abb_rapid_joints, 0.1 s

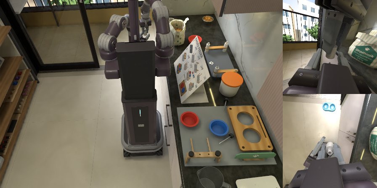R joints -14 37 27 78 0 31 0, 524 -74 113, 12 3 -99, 24 -97 0, 25. L joints -30 67 37 79 0 -93 0, 526 -75 78, 87 -49 0, -49 -87 -1, 56. Torso joints 788. Base. Camera -1146 -28 1260, 64 1 -77, -3 -100 -4
T_ROB_R: MoveAbsJ [-14.1,36.7,26.9,78.3,-0.5,30.7,0.3], vmax, fine, tool0;
T_ROB_R: g_MoveTo 25.4;
T_ROB_L: MoveAbsJ [-29.7,66.7,37.3,79.2,0.3,-93.3,-0.5], vmax, fine, tool0;
T_ROB_L: g_MoveTo 56.3;
Set_torso [787.6];
Set_base [0.0,0.0,0.0];

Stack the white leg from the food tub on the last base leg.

T_ROB_R: MoveAbsJ [-13.8,33.4,25.9,79.8,-0.4,33.5,0.0], vmax, fine, tool0;
T_ROB_R: g_MoveTo 15.8;
Set_base [0.2,0.0,0.0];
